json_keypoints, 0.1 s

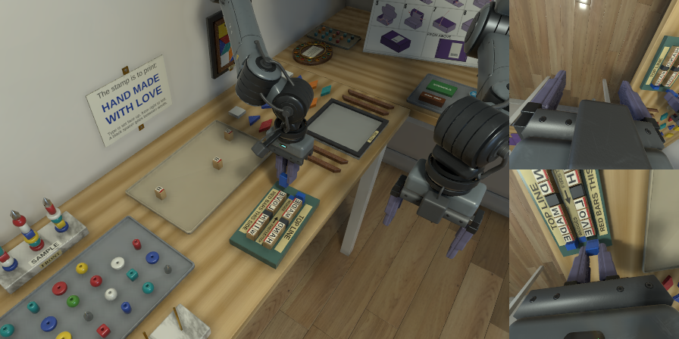R 242 -69 82, 0 0 -100, 0 -100 0, 19. L 330 241 216, 0 0 -100, 0 -100 0, 94. Base. Camera 778 247 725, -56 -43 -71, -60 80 -1
{"right": {"points": [241.9, -69.0, 202.5, 242.2, -49.9, 82.4, 242.2, -88.7, 82.5]}, "left": {"points": [329.7, 240.7, 335.9, 329.6, 183.9, 215.8, 329.7, 297.9, 216.0]}, "base": [0.0, 0.0, 0.000]}

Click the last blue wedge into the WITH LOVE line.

{"right": {"points": [240.1, -66.7, 196.5, 239.3, -52.6, 76.4, 241.5, -81.2, 76.5]}, "left": {"points": [329.6, 240.0, 335.6, 329.6, 183.0, 215.6, 329.6, 297.0, 215.6]}, "base": [0.1, 0.1, 0.000]}
